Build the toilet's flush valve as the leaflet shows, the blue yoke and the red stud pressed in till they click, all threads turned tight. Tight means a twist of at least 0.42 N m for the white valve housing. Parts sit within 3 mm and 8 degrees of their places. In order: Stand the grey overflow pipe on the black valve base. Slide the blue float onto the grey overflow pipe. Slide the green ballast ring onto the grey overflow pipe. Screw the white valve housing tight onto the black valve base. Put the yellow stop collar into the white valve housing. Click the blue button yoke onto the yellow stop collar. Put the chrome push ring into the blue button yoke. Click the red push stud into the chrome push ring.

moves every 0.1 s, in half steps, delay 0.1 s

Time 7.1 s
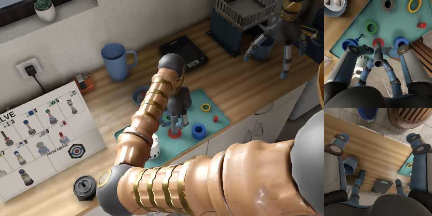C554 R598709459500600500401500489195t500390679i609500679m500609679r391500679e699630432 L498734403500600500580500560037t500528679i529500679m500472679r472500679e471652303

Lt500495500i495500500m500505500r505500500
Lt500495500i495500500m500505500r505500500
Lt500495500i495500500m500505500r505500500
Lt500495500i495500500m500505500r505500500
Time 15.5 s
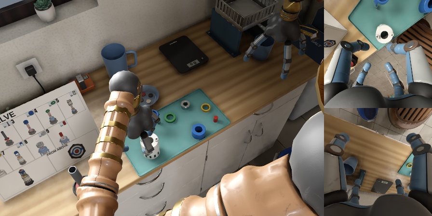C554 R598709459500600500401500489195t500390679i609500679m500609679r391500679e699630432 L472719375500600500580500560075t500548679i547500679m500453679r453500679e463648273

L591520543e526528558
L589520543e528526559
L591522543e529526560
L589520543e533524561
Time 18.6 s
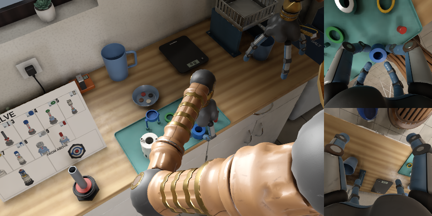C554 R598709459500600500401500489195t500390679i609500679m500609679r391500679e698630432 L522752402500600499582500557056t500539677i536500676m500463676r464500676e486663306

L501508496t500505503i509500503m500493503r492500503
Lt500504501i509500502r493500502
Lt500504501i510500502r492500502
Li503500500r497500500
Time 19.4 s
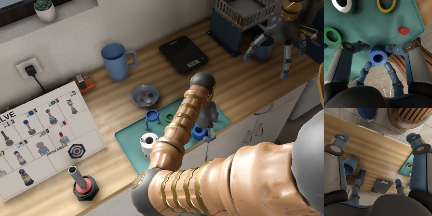C554 R598709459500600500401500489195t500390679i609500679m500609679r391500679e698630432 L522754402500600499582500557064t500542679i543500679m500458679r457500679e487664306

Lt500496500i495500500m500505500r505500500
Lt500496500i495500500m500505500r505500500
Lt500496500i495500500m500505500r505500500
Lt500501500i495500500m500506500r505500500
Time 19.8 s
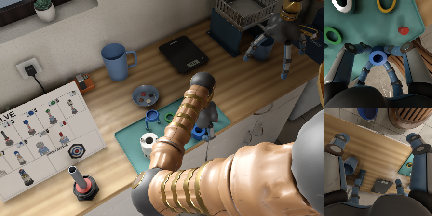C554 R598709459500600500401500489195t500390679i609500679m500609679r391500679e698630432 L522754402500600499582500557053t500537679i537500679m500464679r463500679e487664306

Lt500498499i496500498m500504498r504500498
Lt500492497i489500495m500512495r511500495
Lt500486494i482499491m500518491r518499491
Lt500485494i480499491m500520491r520500491
L499486497i480500491
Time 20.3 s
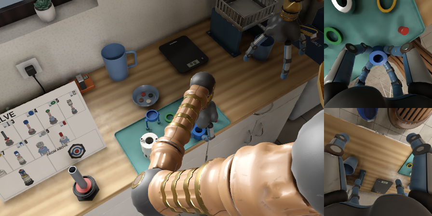C554 R598709459500600500401500489195t500390679i609500679m500609679r391500679e698630432 L522754402500600499582500557051t500536678i535500678m500466679r465500678e487664306

L499470496
L494452494e482490498
L486440491e474484495
L470434483e469482485
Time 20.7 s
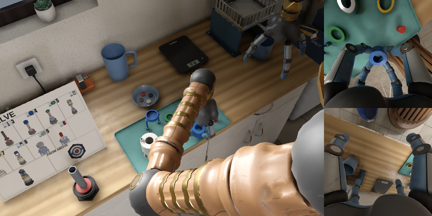C554 R598709459500600500401500489195t500390679i609500679m500609679r391500679e698630432 L521746401500600500582500557050t500536678i535500678m500466679r465500678e483662304

L453434472500502500500e463480472
L435444462e459478460
L421454454e458476451
L413462452e460476447
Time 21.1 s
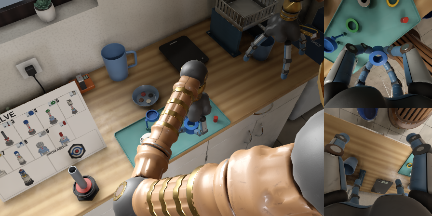C554 R598709459500600500401500489195t500390679i609500679m500609679r391500679e698630432 L512734396500600501583500556050t500536678i535500678m500466679r465500678e477659297

L411466451e461474448
L411468451e463472448
L411468453e465470449
L413466452e467470450
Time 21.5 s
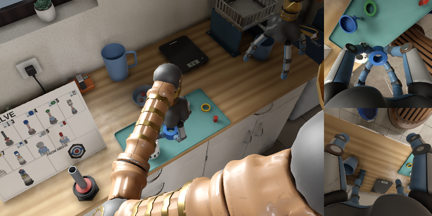C554 R598709459500600500401500489195t500390679i609500679m500609679r391500679e699630432 L490725385500600501583500556050t500536678i535500678m500466679r465500678e467651281

L413466452e471468451
L413466452e473468452
L411466451e474466454
L413468452e478466456
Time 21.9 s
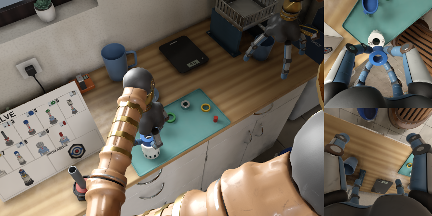C554 R598709459500600500401500489195t500390679i609500679m500609679r391500679e699630432 L473719376500600501583500556050t500536678i535500678m500466679r465500678e462646271

L413468452e479466458
L413468452e481466459
L413466452e482466462
L413466452e483466464
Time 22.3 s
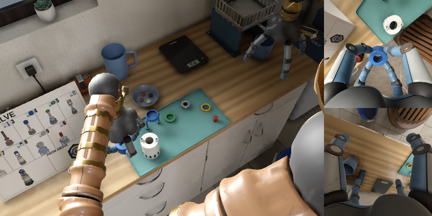C554 R598709459500600500401500489195t500390679i609500679m500609679r391500679e699630432 L453712365500600500583500556050t500536678i535500678m500466679r465500678e458639260

L413466452e484466469
L413466452e485466471
L416466455e484464475
L426470458e486468480
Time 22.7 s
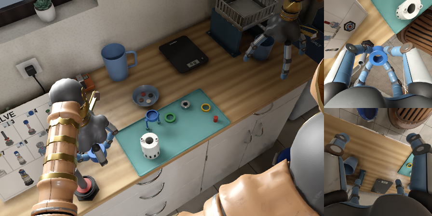C554 R598709459500600500401500489195t500390679i609500679m500609679r391500679e699630432 L432703353500600500583500556050t500536678i535500678m500466679r465500678e454629250

L434476464i481501491m500520490e491476484
L449490471e493484489
L463504478499498502500e498492495
L479520486e502502501
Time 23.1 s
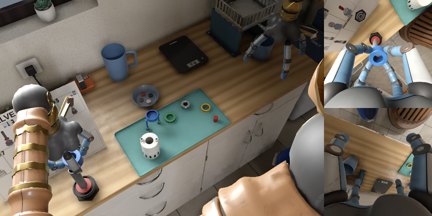C554 R598709459500600500401500489195t500390679i609500679m500609679r391500679e699630432 L418700346500600500582500557050t500536678i535501678m500467678r465500678e452625247

L492528493
L499526497
L503516499
L503506499
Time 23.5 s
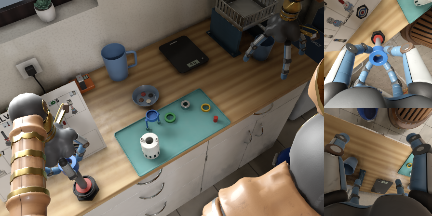C554 R598709459500600500401500489195t500390679i609500679m500609679r391500679e699630432 L416706345500600500582500557050t500536678i535501678m500467678r465500678e454628248

hold
hold
hold
Li481501492m499519491r519502491
L503498499
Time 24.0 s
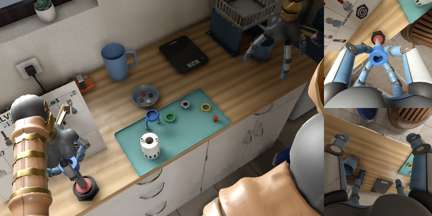C554 R598709459500600500401500489195t500390679i609500679m500609679r391500679e699630432 L416706345500600500582500557050t500536678i535501678m500467678r465501678e454628248

hold
L503498499
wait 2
L503506499501500498500
L503514499
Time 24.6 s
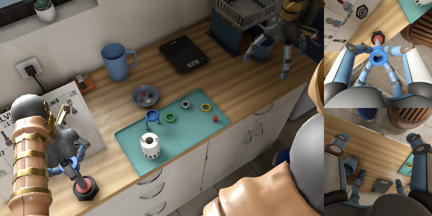C554 R598709459500600500401500489195t500390679i609500679m500609679r391500679e699630432 L416707345500600500582500557050t500536678i535501678m500467678r465501678e454628248

L501518498
L501520498
L503528499
L503538499e504512508
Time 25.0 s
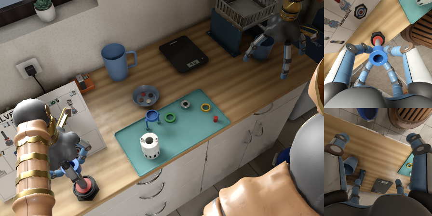C554 R598709459500600500401500489195t500390679i609500679m500609679r391500679e699630432 L416712345501600500582499557050t500536678i535501678m500467678r465501678e455630249

L501552498m500519492r519501492e507516511
L501562498e512522513
L501570498e514526516
L501572496e513526517
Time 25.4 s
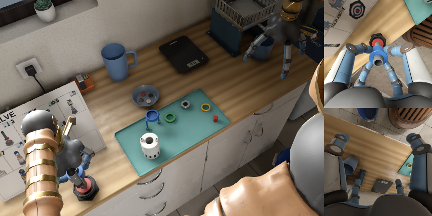C554 R598709459500600500401500489195t500390679i609500679m500609679r391500679e699630432 L416726345501600500582499557050t500536678i535501678m500467678r465501678e457635252

L503568497t500485493i482502492e515526518
L503560499e513522517
L501546498
L503532499
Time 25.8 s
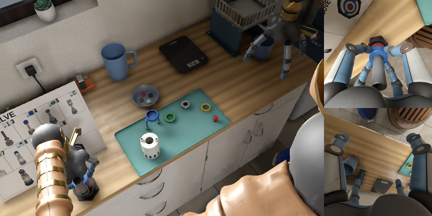C554 R598709459500600500401500489195t500390679i609500679m500609679r391500679e699630432 L416740345501600500582499557050t500536678i535501678m500467678r465501678e460640255

L503520499
L501512496
hold
hold
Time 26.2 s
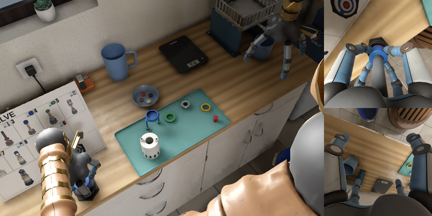C554 R598709459500600500401500489195t500390679i609500679m500609679r391500679e699630432 L416743345501600500582499557050t500536678i535501678m500467678r465501678e461641256

hold
L501502498t500489495i486501494m500514494r515501494
L501500498t500496498i495500498m500505498r505500498
Lt500501500i501500500m500499500r499500500
L503498499t500501500i501500500m500499500r499500500
Lt500501500i502500500m500498500r498500500
Lt500502500i502500500m500498500r498500500
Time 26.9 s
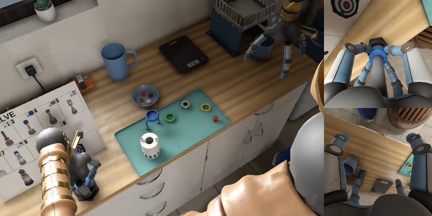C554 R598709459500600500401500489195t500390679i609500679m500609679r391500679e699630432 L416742345501600500582500557055t500538678i537500678m500464679r463500678e461641256

Lt500505500i505500500m500493500r494500500
L501496498t500505500i505500500m500493500r494500500
L501484498t500503500
L501470498i502500500m500497500
L501452496e487480489
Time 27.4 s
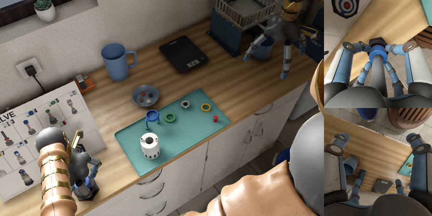C554 R598709459500600500401500489195t500390679i609500679m500609679r391500679e699630432 L416740345500600500582500557067t500544678i542501678m500457679r457500678e460640255

L501434498e484472486
L501416498e482468485
L504406501e479466486
L508402507500502500500e477464492
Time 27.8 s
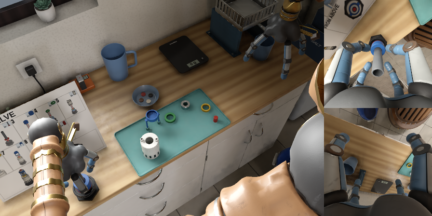C554 R598709459500600500401500489195t500390679i609500679m500609679r391500679e699630432 L416724345500600501582500557068t500544678i543501679m500456679r457500678e457634250

L518408515501506498500e477466500
L530426528501510498500e478472513
L541446538498516499500
L556470552498520499500
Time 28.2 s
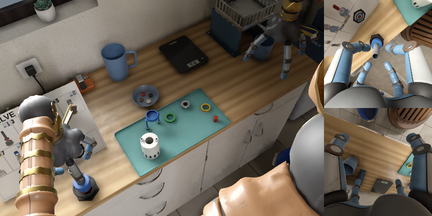C554 R598709459500600500401500489195t500390679i609500679m500609679r391500679e699630432 L420708349500600501585500553068t500544678i543501679m500456679r457500678e454629249

L566492564501520498500e488502551
L572510566501520498500e492508559
L574522567500522500500e494512564
L574528567500522500500e499516568
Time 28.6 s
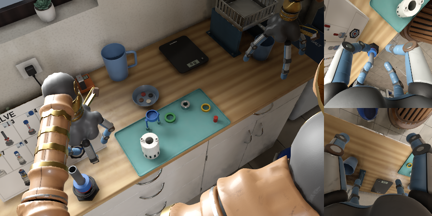C554 R598709459500600500401500489195t500390679i609500679m500609679r391500679e699630432 L435706364500600500593499538068t500544678i543501679m500456679r457500678e451629263

L574528567500522500500e503518569
L573526569502522501500e504516572
L573526569502522501500e506514572
L574526567502522501500e507512575
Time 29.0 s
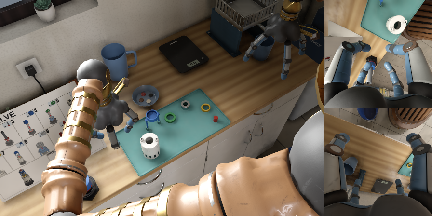C554 R598709459500600500401500489195t500390679i609500679m500609679r391500679e699630432 L451712380500600500598500521068t500544678i543501679m500456679r457500678e451633278

L574528567501522498500e511512576
L572528566501522498500e516512578
L572526566502520501500e518510579
L572526566502520501500e522510580
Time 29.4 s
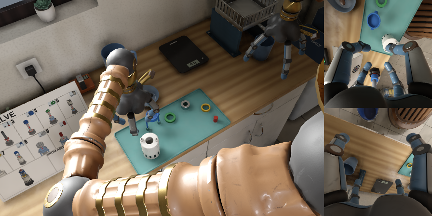C554 R598709459500600500401500489195t500390679i609500679m500609679r391500679e699630432 L468719396501600499600499504068t500544678i543501679m500456679r457500678e454635296

L572528564502522501500e526508582
L572530564502522501500e530506581
L571534564503522499500e535508579
L561546556503522499500e538512571
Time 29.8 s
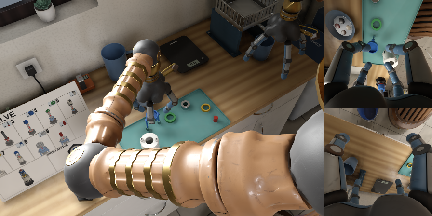C554 R598709459500600500401500489195t500390679i609500679m500609679r391500679e699630432 L484726412500600499599500488068t500544678i543501679m500456679r457500678e461636315

L548560545504520501500e540514559
L532568529504514501500e537518543
L518568515503508499500e534522529
L507558505503504499500e528520517
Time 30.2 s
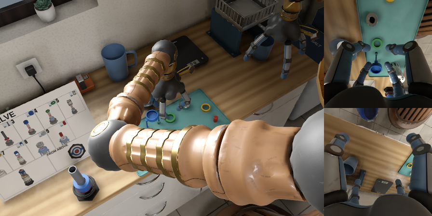C554 R598709459500600500401500489195t500390679i609500679m500609679r391500679e699630432 L493740421500600499597499475068t500544678i543501679m500456679r457500678e469640325

L501544498e520516509
L499528496
L499516496
hold
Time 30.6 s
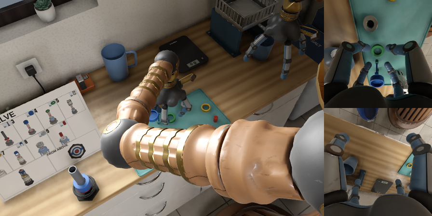C554 R598709459500600500401500489195t500390679i609500679m500609679r391500679e699630432 L494749422501600500596499474068t500544678i543501679m500456679r457500678e472643326

hold
L499498497
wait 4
L499498496
hold
hold
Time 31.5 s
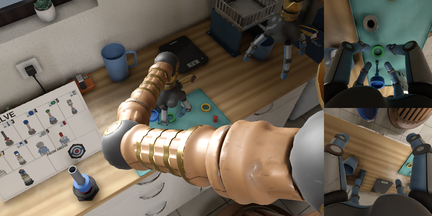C554 R598709459500600500401500489195t500390679i609500679m500609679r391500679e699630432 L494750422501600500596499474068t500544678i543501679m500456679r457500678e472643326

hold
L499512496t500496500i496499500m500504500r504500500
L499524496
L501532498t500501500i499500500m500501500r501500500
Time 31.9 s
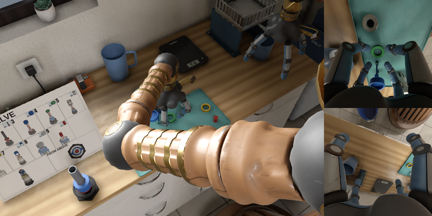C554 R598709459500600500401500489195t500390679i609500679m500609679r391500679e699630432 L494753422501600500596499474062t500540678i540500679m500459679r459500679e473644326

L501532498501500503500t500496499i494500498m500507498r506500498
L499522496t500499500i499500500m500501500r501500500
L499512497t500496499i495500498m500506498r505500498
L501504498t500492497i488500496m500512496r512500496
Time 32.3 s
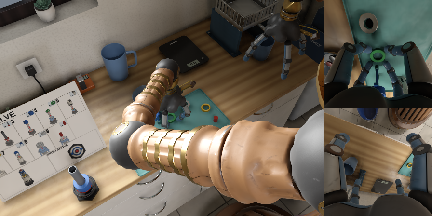C554 R598709459500600500401500489195t500390679i609500679m500609679r391500679e699630432 L493758422500600500596500473057t500539678i537500678m500462678r462500678e476646327

Lt500500501i500500501m500501500r500499500
Lt500498500i498500500m500503500r502500500
Lt500506502i509500503m500491503r492500503
Lt500502502i502500502m500498502r497500502
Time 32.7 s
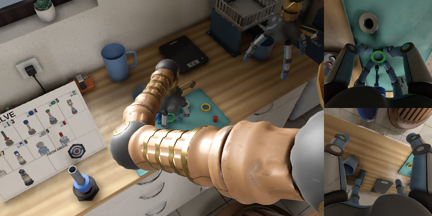C554 R598709459500600500401500489195t500390679i609500679m500609679r391500679e698630432 L493758422500600500596500473049t500535677i534500677m500466677r465500677e476646327

Lt500500502i499500502m500501502r501500502
hold
Lt500496500i496500500m500504500r504500500
Lt500495500i494500500m500506500r505500500
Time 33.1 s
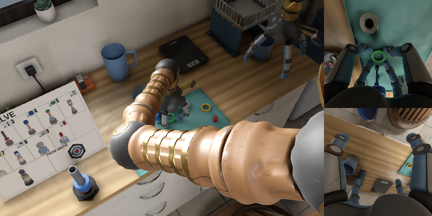C554 R598709459500600500401500489195t500390679i609500679m500609679r391500679e699630432 L493757422499600500596501474050t500535679i535500679m500466679r464500679e476646327

Lt500495500m500506500r506500500
Lt500501500i494500500m500501500
Li493500499m500500499r507500499
Li498500499r508500499
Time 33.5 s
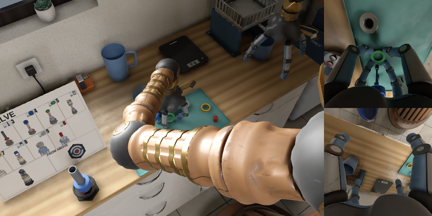C554 R598709459500600500401500489195t500390679i609500679m500609679r391500679e698630432 L493757422499600500596501473045t500533679i531500680m500469679r467500680e476646327

Lt500499500i497500499m500503499r503500499
Lt500494498i490500496m500509497r510500496
Lt500490496i483500493m500516494r516500493
L501502496t500488494i479500490m500519491r520500490
L502490494e494492504
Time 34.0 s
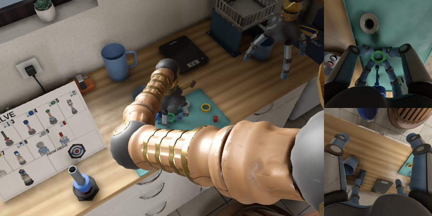C554 R598709459500600500401500489195t500390679i609500679m500609679r391500679e698630432 L493757422499600500596501473041t500532678i530500679m500471679r469501679e476646327

L502470494r519499491
L499446497
L498428495
L493412489e465468490
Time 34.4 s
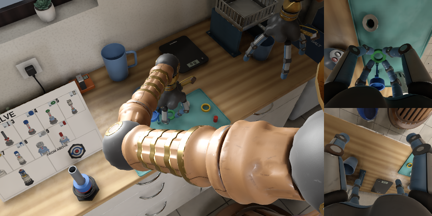C554 R598709459500600500401500489195t500390679i609500679m500609679r391500679e699630432 L493749422499600501596501473041t500531678i529500679m500471679r469500679e473644326

L486400484e457460484
L472402471e455464473
L458412457e454468458
L444428444e454470445
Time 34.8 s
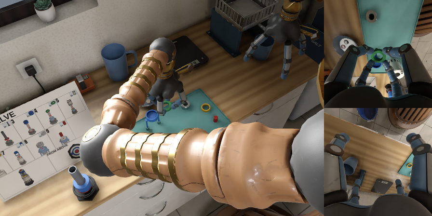C554 R598709459500600500401500489195t500390679i609500679m500609679r391500679e699630432 L489728417499600501596501473041t500531678i529500679m500471679r469500679e463637319

L433444433e457474436
L427460427e462478429
L423472423e468482425
L422478421e472480424
